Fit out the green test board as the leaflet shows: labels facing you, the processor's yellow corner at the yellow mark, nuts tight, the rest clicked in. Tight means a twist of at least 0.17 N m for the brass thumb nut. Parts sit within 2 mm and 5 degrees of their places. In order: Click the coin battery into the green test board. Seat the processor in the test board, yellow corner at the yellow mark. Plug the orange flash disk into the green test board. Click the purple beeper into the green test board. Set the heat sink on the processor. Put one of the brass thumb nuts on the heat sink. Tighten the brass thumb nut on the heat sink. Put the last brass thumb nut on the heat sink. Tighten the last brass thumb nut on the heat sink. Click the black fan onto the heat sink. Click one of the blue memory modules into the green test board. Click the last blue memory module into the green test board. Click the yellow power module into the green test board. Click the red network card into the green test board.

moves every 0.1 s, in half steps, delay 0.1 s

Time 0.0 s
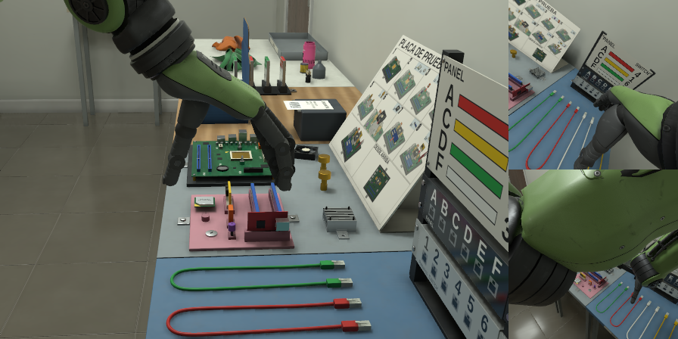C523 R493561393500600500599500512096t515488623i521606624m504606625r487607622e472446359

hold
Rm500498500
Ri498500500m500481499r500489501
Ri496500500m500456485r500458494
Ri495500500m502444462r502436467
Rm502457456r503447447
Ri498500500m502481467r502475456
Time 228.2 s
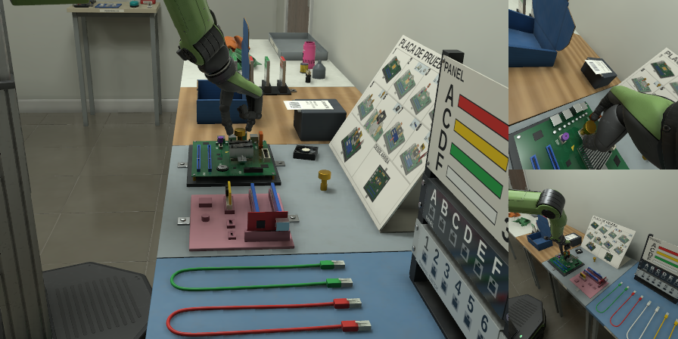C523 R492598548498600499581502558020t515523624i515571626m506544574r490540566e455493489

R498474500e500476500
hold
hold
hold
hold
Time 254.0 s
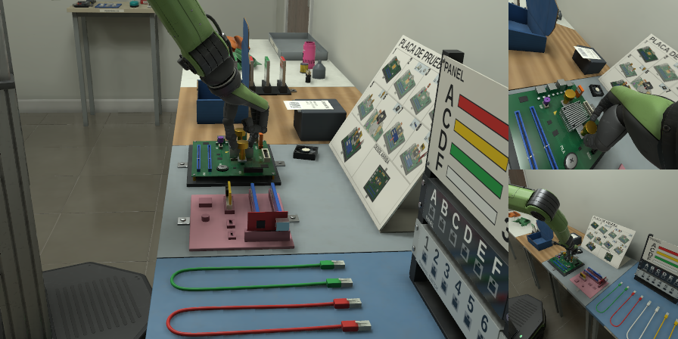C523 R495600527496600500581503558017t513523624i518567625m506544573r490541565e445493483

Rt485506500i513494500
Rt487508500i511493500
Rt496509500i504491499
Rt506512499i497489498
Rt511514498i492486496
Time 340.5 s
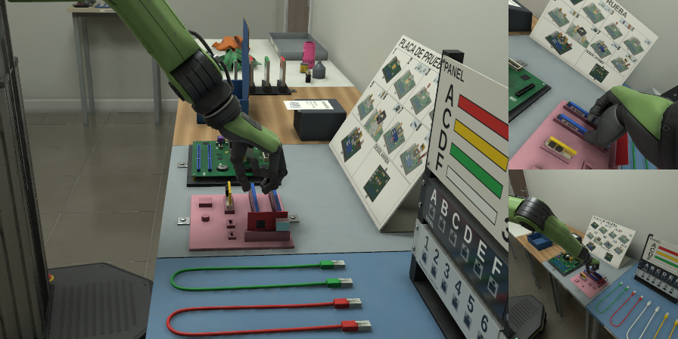C523 R501602478498600500599502510018t515531624i524563626m506563625r490540566e433497474

R500502500
R500504500
R500506500
R500506502
R500506502
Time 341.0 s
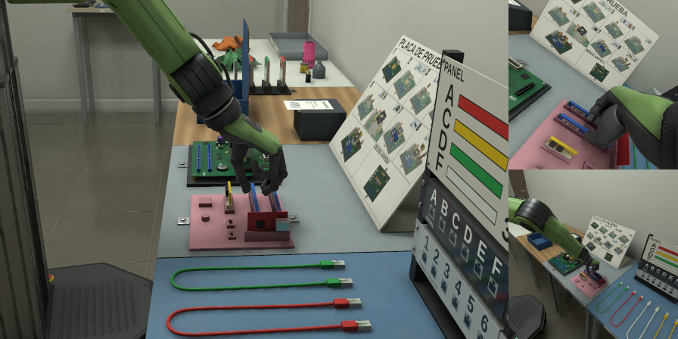C523 R501604478498600500599502510018t515531624i524563626m506563625r490540566e433498474

R500508500
R500510500
R500510500
R500510500
R500508500
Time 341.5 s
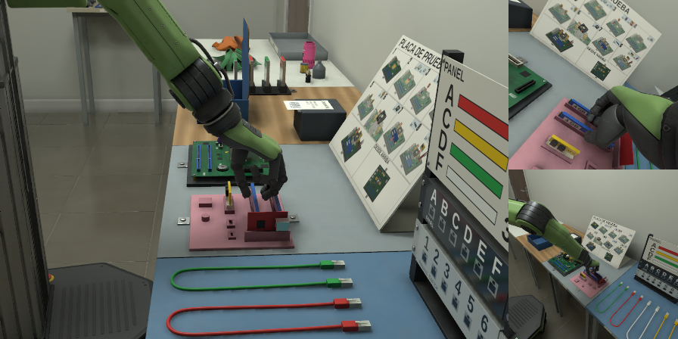C523 R501606478498600500599502510018t515531624i524563626m506563625r490540566e433501474

R498508500
R500508500
R500508502
R500506502
R500504500
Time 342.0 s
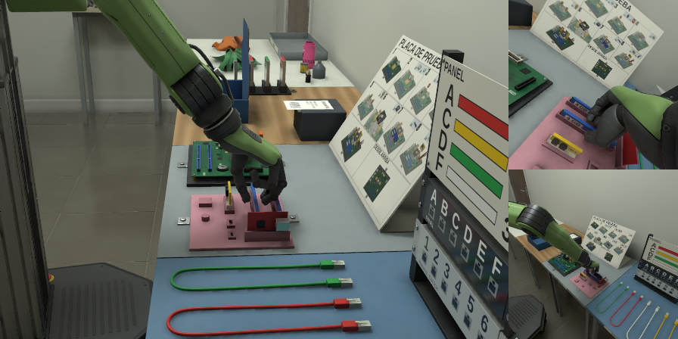C523 R502608478498600500599501510017t515531624i524563626m506563625r490540566e433503474

hold
hold
hold
Rt500505500i500495500m500496501
R498502500
Rt500505500i500494500m500496500
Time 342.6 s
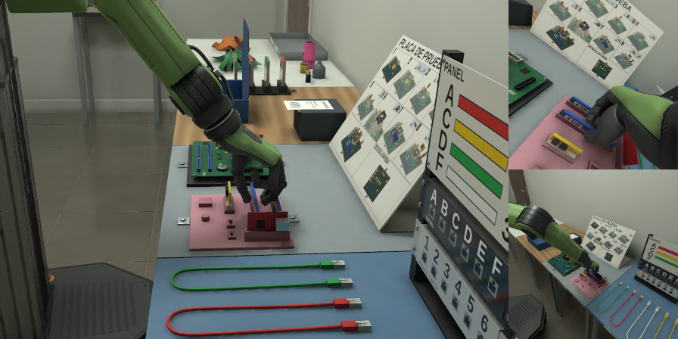C523 R501608478499600500599501510011t515534624i524560626m506560626r490540566e433503474

Rt500505500i500494500m500494500
Rt500504500i500494500m500494500
Rt500504500i500494500m500495500
Rt500502499i499497499m500499499
Rt501509497i498495498m500497498r500500498
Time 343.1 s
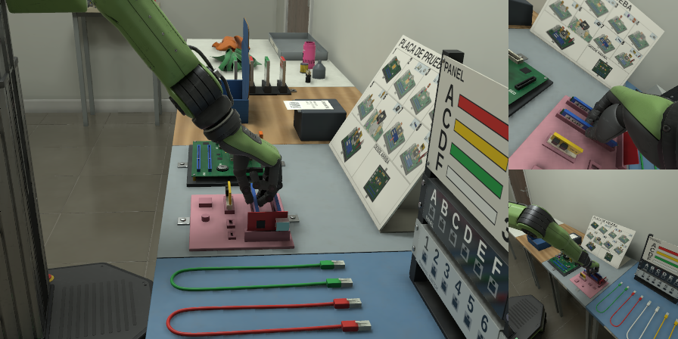C523 R501608478498600500599501510003t515536625i524554627m506555626r490540566e433503474

Rt501515494i498493496m500494496r500500497
Rt502517493i498492496m500493496
Rt501517494i498491496r500500497
Rt501516495i498491497m499493497r500500497
hold
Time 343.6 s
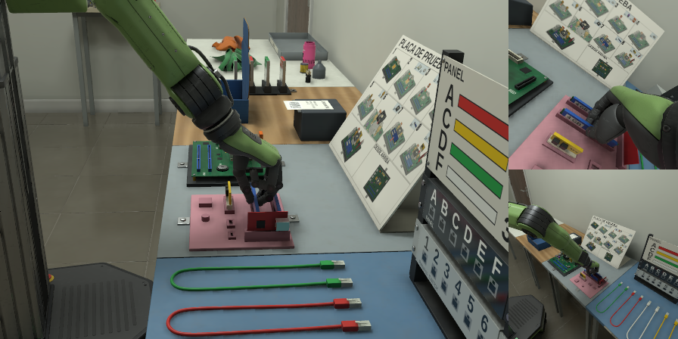C523 R501608478498600500599502510001t515538624i524554626m507554625r490540562e433503474

Rr500500497
hold
R500496502r500501497
R500484502e500484500
R500466500e500468500
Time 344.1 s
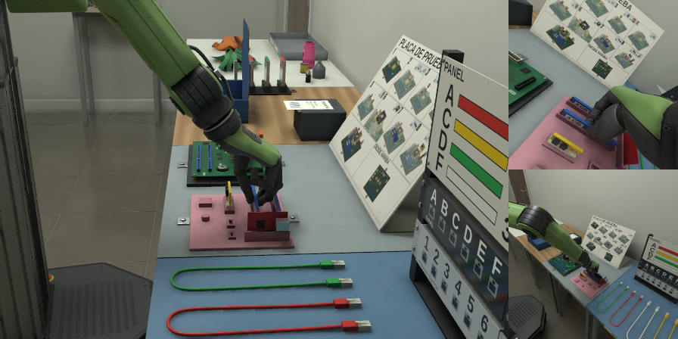C523 R502607478498600500599502510001t515538624i524554626m506555625r490541558e433502474

R498450500r500501498e500456500
R498444500e498452500
R498444500e498454500
R498450500t502516494r500501499e500454500
R496464501e500462500
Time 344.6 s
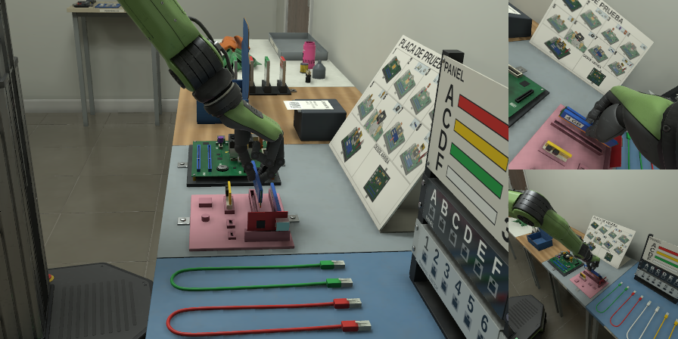C523 R502595478499600501599501510001t515538624i524554626m506555625r490542556e433490474

hold
hold
hold
hold
hold
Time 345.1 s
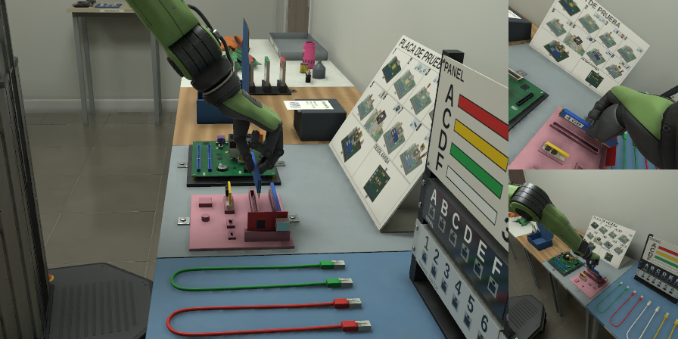C523 R501593478498600500599502510001t515538624i524554626m506555625r490543556e433487474

R493504525
R485510550
R474514574502500498500
R465512587
R458506594502502498500
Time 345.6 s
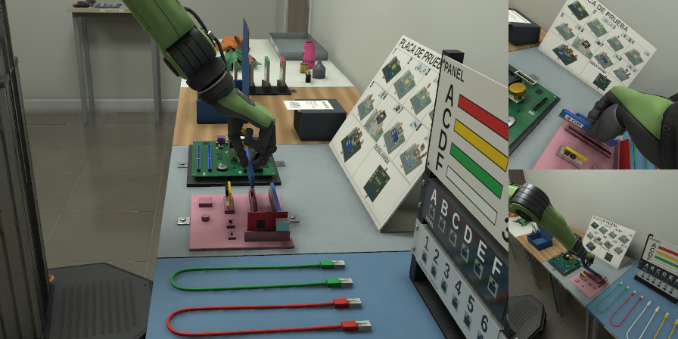C523 R497595491499600501600501510001t515538624i524554626m506555625r490543556e431489473

R454498595
R452490595502500498500
R450484591
R447476588
R447470584502500500500
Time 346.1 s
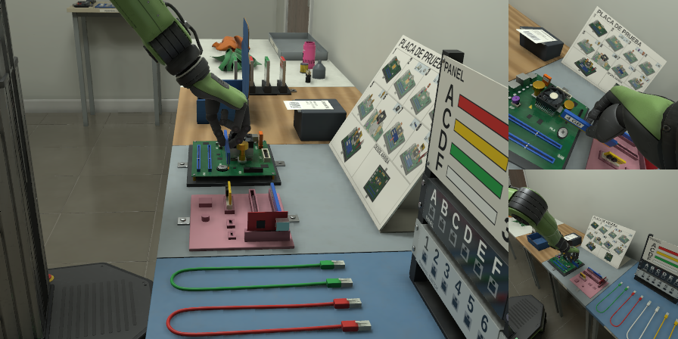C523 R484593515501600501600499509001t515538624i524554626m506555625r490543556e429490472

R444464582502500498500
R445460574502500498500
R451462559
R463468541502500500500
R479484525
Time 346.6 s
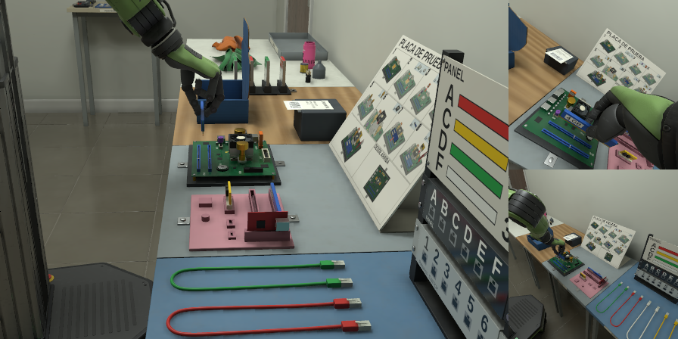C523 R472583532502600503600497509001t515538624i524554626m506555625r490543556e427492471

R493494509
hold
hold
hold
hold
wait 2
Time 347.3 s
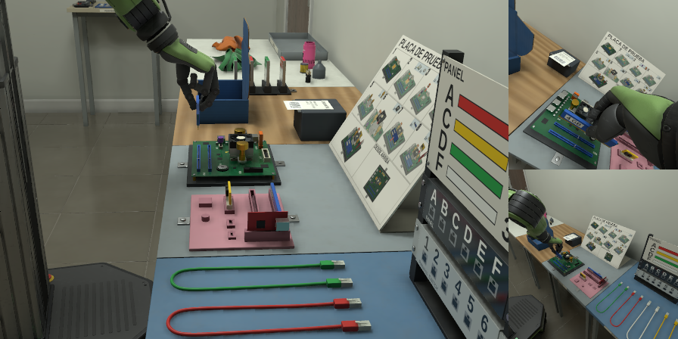C523 R471582533502600503600497509001t515538624i524554626m506555625r490543556e427492471

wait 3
R500510500e500510500
R500526500e500526500
R500542500e496544499
R500552502e490556497
R500556502e485558496
R501552504e494552497
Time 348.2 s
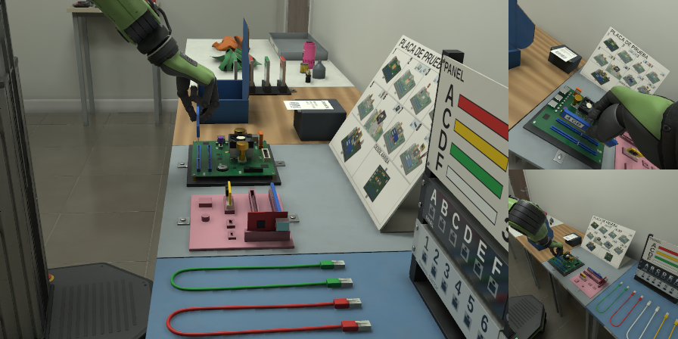C523 R471592533502600504600497509001t515538624i524554626m506555625r490543556e425503471

R501550504e498548500
R501542504e510538503
R501530504e519524506
hold
hold
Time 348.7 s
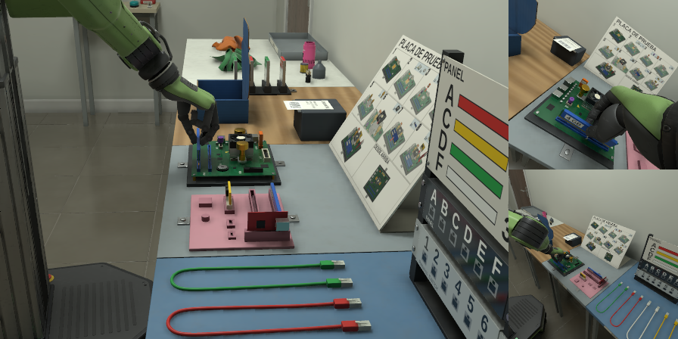C523 R471602533502600503600497509001t515538624i524554626m506555625r490543556e427511471

hold
Rt503516494
hold
hold
hold
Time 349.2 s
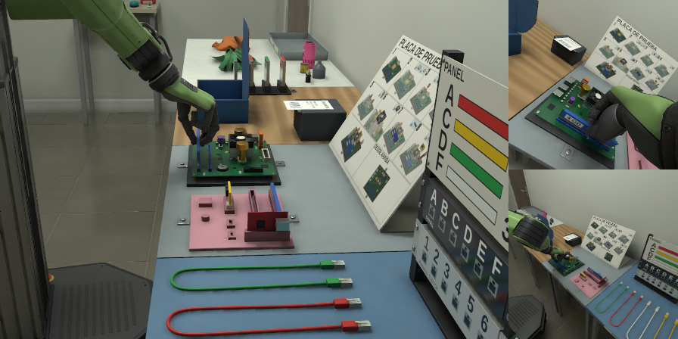C523 R471602533502600503600498509001t516538624i524554626m506555625r490543556e427511471

hold
hold
R500500498
R500502498498498498500
hold
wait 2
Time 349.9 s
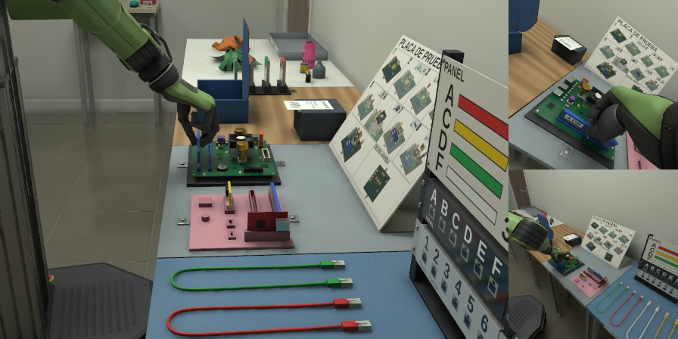C523 R471602533503600502599497510001t516538624i524554626m506555625r490543556e425512471

hold
R500504502
R500510500
R500510500
hold
hold
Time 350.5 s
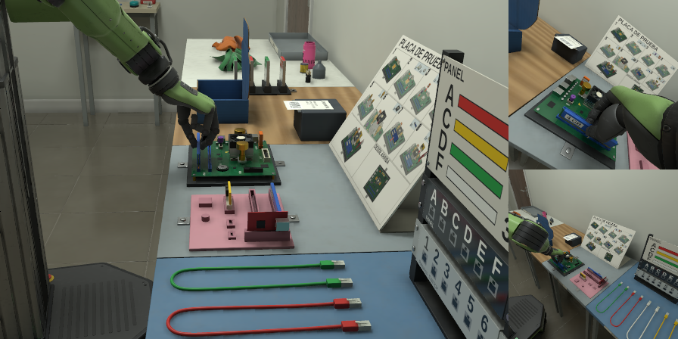C523 R471604533503600502599497510001t516539624i524554626m506555625r490543556e425514471

hold
Rt504527487i496485493m499487493r500500501
Rt506540476i494478488m498481488
Rt507543472i494475487m498478487
Rt507543472i494475487m497478486
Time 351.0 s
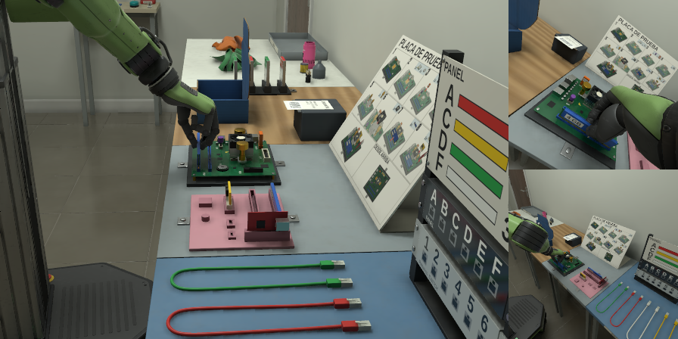C523 R471604533503600502599497510000t516540624i524554626m507554625r490543556e425514471

Rr500500499
hold
hold
R498508502e500508500
R498516502e502516500
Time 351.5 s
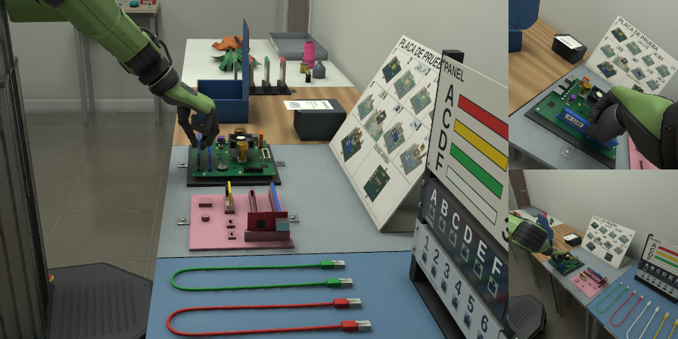C523 R471604533503600502599497510000t516540624i524554626m506554625r490543556e425514471

R500518500e502516500
hold
hold
hold
hold
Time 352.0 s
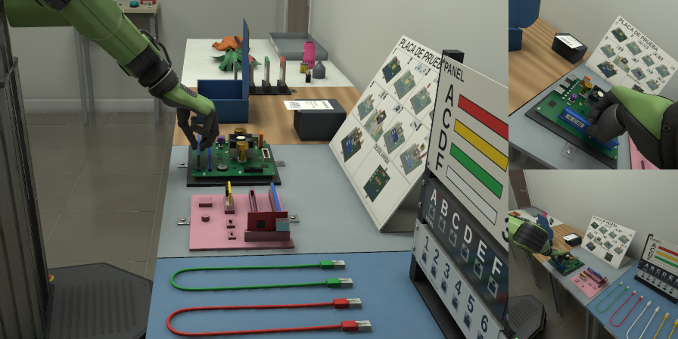C523 R471605533504600502599496510000t515540624i523554626m506554624r490543556e426515471

R500514498
R500516498
hold
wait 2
R500510498
R500504498e483504494
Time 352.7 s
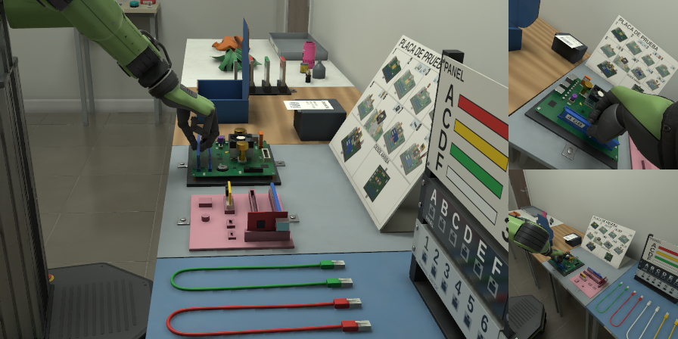C523 R471605533504600502599496509000t514539624i523553626m506554624r490543556e427515472

R500500498e481500494
R500500498502500502500e483502494
hold
hold
R500502500
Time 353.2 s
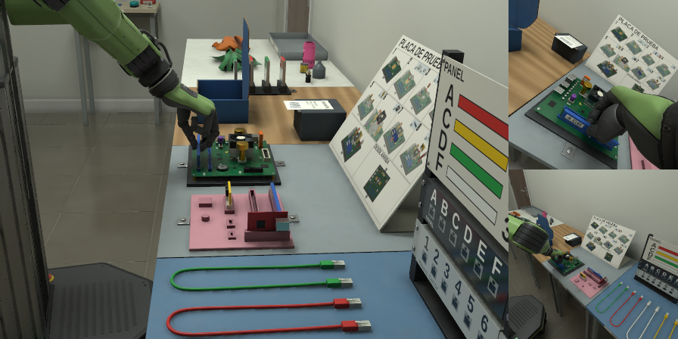C523 R471605533503600503599497509000t515539624i523554626m506554625r490543556e425515471

hold
R500500500
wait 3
R500500500
hold
Rt506543472
hold
hold
R500500500
hold
hold
Rt506541475i494477488m498479487
Rt502522491i498488495m499489495
Rt500499500i499500500m499500500
Rt500499500i499502500m500502500
Rt500498500i499503500m500503500
Rt500497500i500504500m501504500
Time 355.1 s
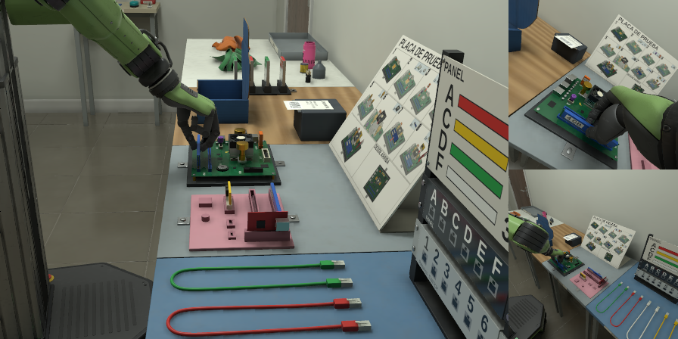C523 R471605533503600502600497509004t515537624i524556626m506556625r490543556e426515471

Rt500496500i500506500m500505500r500499503
Ri500504500m500503500r500498506
Rt500499500r500497507
Rr500498506
Rr500500505
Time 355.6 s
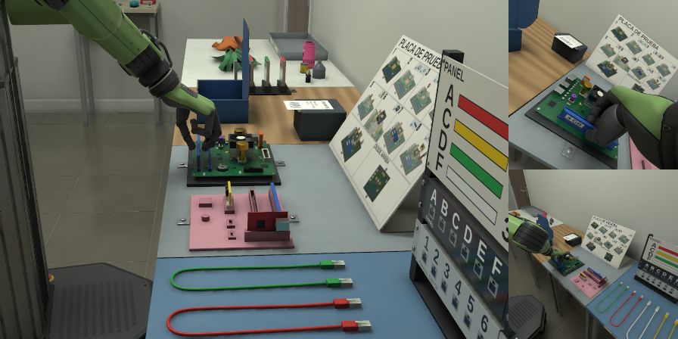C523 R471605533503600502600497509012t515533624i524561626m506560625r490540563e425515471

hold
hold
Rr500500501
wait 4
R500490500e500490500
R500472500e500472500
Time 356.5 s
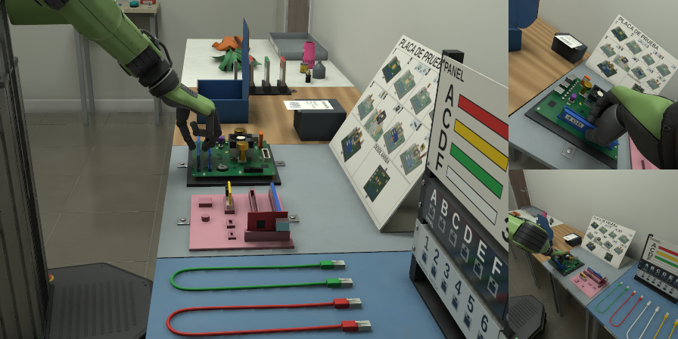C523 R471604533503600503600497509012t515533624i524561626m506560625r490540566e426514471

R498454500e504454501
R498446500e506446501
R498444500e508446503
R500446498e504450501
R500456498e492460497
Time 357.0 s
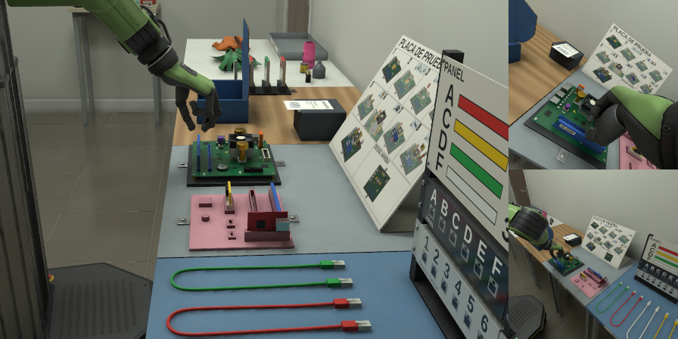C523 R471591533503600502600497509012t515533624i524561626m506560625r490540566e427501471

R500474498e487476496
hold
hold
hold
hold
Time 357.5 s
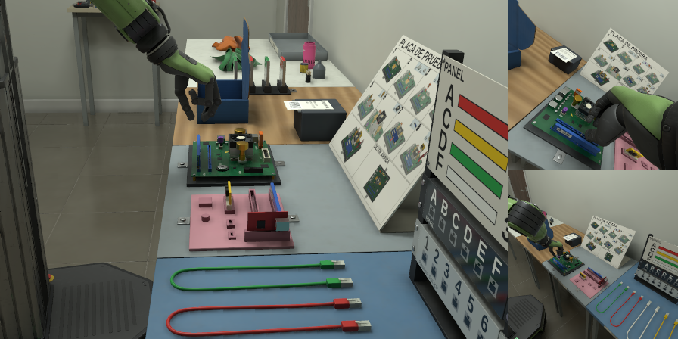C523 R471588533503600503600497509012t515533624i524561626m506560625r490540566e425498471

hold
R518512485t500497500i500503499m500503500
R540524466502500500500
R562534447504500501500i500502500
R574534434506500501500
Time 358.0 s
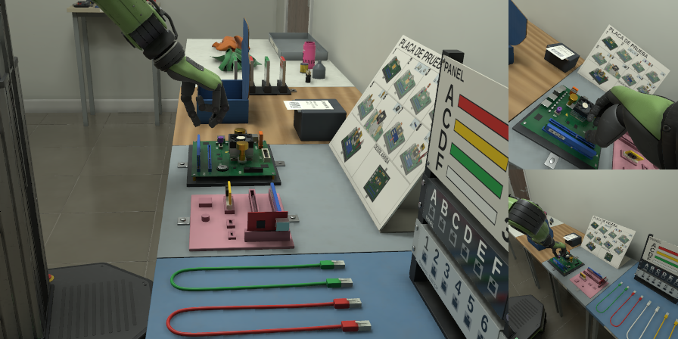C523 R478592527503600504600497510017t515531624i524563625m506563625r490540566e427497472

R577528423508500501500
R574518418508500499500
R571508412506500499500
R569500408506500501500
R564490407506500501500
